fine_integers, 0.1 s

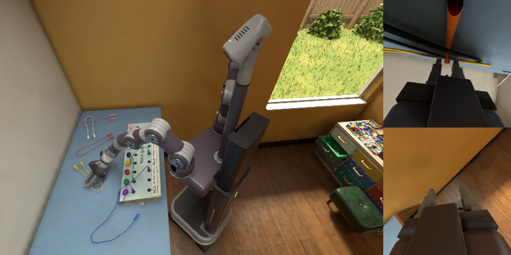R 234 -517 259, 26 -48 -84, -95 -28 -13, 60. L 473 527 18, 5 82 -57, -100 6 0, 28. Base. Camera -296 585 1043, 44 -56 -70, -76 -65 5
23371,-51711,25921,22124,-17283,7662,6030,47330,52720,1834,-15897,16813,8279,2793,0,0,0

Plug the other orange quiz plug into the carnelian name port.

23409,-51686,25938,22122,-17277,7657,6030,47316,52739,1564,-15906,16841,8263,0,8,2,-2
